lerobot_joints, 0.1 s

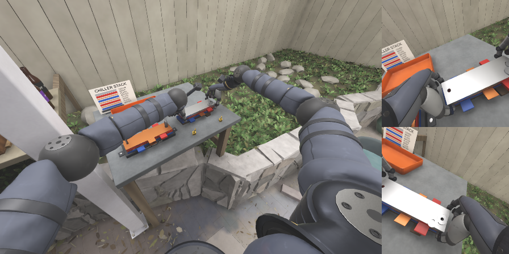R joints 79 59 -77 64 100 -54 -6, 661 -417 32, -3 23 -97, 99 16 1, 34, tips 15 13 125, 15 80 126, 6 45 63, -10 43 56, -22 42 51. L joints 85 -17 -91 52 49 -67 93, 631 -227 31, 6 -31 -95, -98 -17 -1, 35, tips 15 -13 124, 15 -80 125, 6 -45 63, -10 -42 56, -22 -42 51. Torso joints 549. Base. Camera 126 -37 465, 66 -32 -69, -43 -90 0
{"right_j1.pos": 78.9, "right_j2.pos": 58.9, "right_j3.pos": -77.1, "right_j4.pos": 64.1, "right_j5.pos": 100.4, "right_j6.pos": -54.4, "right_j7.pos": -5.9, "right_grip.pos": 36, "right_thumb_x.pos": 14.8, "right_thumb_y.pos": 12.9, "right_thumb_z.pos": 124.5, "right_index_x.pos": 15.1, "right_index_y.pos": 80.0, "right_index_z.pos": 125.7, "right_middle_x.pos": 6.3, "right_middle_y.pos": 44.6, "right_middle_z.pos": 62.9, "right_ring_x.pos": -9.9, "right_ring_y.pos": 43.3, "right_ring_z.pos": 55.7, "right_little_x.pos": -21.7, "right_little_y.pos": 41.9, "right_little_z.pos": 51.1, "left_j1.pos": 85.4, "left_j2.pos": -16.7, "left_j3.pos": -90.6, "left_j4.pos": 51.6, "left_j5.pos": 49.5, "left_j6.pos": -66.5, "left_j7.pos": 93.1, "left_grip.pos": 36, "left_thumb_x.pos": 14.9, "left_thumb_y.pos": -12.8, "left_thumb_z.pos": 124.4, "left_index_x.pos": 15.2, "left_index_y.pos": -79.9, "left_index_z.pos": 125.5, "left_middle_x.pos": 6.2, "left_middle_y.pos": -44.8, "left_middle_z.pos": 62.7, "left_ring_x.pos": -10.0, "left_ring_y.pos": -42.1, "left_ring_z.pos": 56.3, "left_little_x.pos": -21.8, "left_little_y.pos": -41.7, "left_little_z.pos": 51.1, "t1.pos": 549.1, "forward.pos": 0.0, "left.pos": 0.0, "turn_left.pos": 0.0}

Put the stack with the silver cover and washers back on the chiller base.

{"right_j1.pos": 79.0, "right_j2.pos": 59.2, "right_j3.pos": -77.2, "right_j4.pos": 65.9, "right_j5.pos": 99.6, "right_j6.pos": -54.0, "right_j7.pos": -4.1, "right_grip.pos": 20, "right_thumb_x.pos": 16.1, "right_thumb_y.pos": 33.1, "right_thumb_z.pos": 121.5, "right_index_x.pos": 17.0, "right_index_y.pos": 60.0, "right_index_z.pos": 122.7, "right_middle_x.pos": 6.3, "right_middle_y.pos": 44.6, "right_middle_z.pos": 62.9, "right_ring_x.pos": -10.1, "right_ring_y.pos": 43.6, "right_ring_z.pos": 55.4, "right_little_x.pos": -21.0, "right_little_y.pos": 41.0, "right_little_z.pos": 51.8, "left_j1.pos": 86.0, "left_j2.pos": -16.5, "left_j3.pos": -90.7, "left_j4.pos": 52.3, "left_j5.pos": 49.9, "left_j6.pos": -68.7, "left_j7.pos": 92.7, "left_grip.pos": 20, "left_thumb_x.pos": 16.8, "left_thumb_y.pos": -32.1, "left_thumb_z.pos": 121.5, "left_index_x.pos": 17.1, "left_index_y.pos": -60.8, "left_index_z.pos": 121.7, "left_middle_x.pos": 6.2, "left_middle_y.pos": -44.9, "left_middle_z.pos": 62.6, "left_ring_x.pos": -10.4, "left_ring_y.pos": -41.6, "left_ring_z.pos": 56.8, "left_little_x.pos": -21.2, "left_little_y.pos": -40.9, "left_little_z.pos": 51.8, "t1.pos": 549.4, "forward.pos": -0.1, "left.pos": 0.0, "turn_left.pos": 0.0}
